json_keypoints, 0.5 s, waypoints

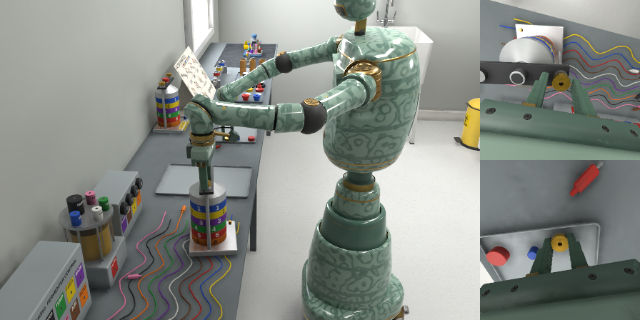R 566 -264 18, 0 1 -100, 99 12 1, 25. L 503 564 255, -3 1 -100, 0 100 1, 38. Base. Camera 257 1731 920, 11 -89 -45, -99 -12 -1
{"right": {"points": [565.9, -265.4, 138.3, 544.0, -266.9, 18.2, 588.8, -261.3, 18.4]}, "left": {"points": [505.9, 561.9, 375.0, 502.8, 592.7, 255.4, 502.8, 534.5, 254.6]}, "base": [0.0, 0.0, 0.000]}

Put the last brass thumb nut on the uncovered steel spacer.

{"right": {"points": [563.3, -257.2, 194.6, 554.1, -258.9, 74.6, 573.8, -253.5, 74.7]}, "left": {"points": [504.6, 562.1, 374.6, 479.1, 581.1, 255.3, 525.5, 546.2, 253.9]}}
